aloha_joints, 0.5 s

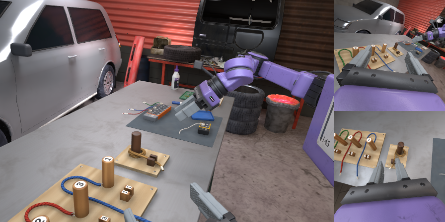R joints 100 57 90 131 28 92 42, 519 -147 219, 73 6 -68, 13 -99 5, 34. L joints 140 97 34 115 1 -41 108, 513 269 242, 55 -84 -7, -83 -55 13, 94. Torso joints 742. Camera 501 526 495, 8 -92 -38, -99 -12 8
[2.448, 1.687, 0.597, 2.008, 0.015, -0.721, 1.892, 1.00, 1.749, 0.993, 1.575, 2.287, 0.486, 1.614, 0.741, 0.36, 0.742]

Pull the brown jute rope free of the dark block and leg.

[2.448, 1.687, 0.596, 2.008, 0.017, -0.722, 1.891, 1.00, 1.627, 0.708, 1.429, 2.071, 0.305, 1.832, 1.101, 0.36, 0.742]
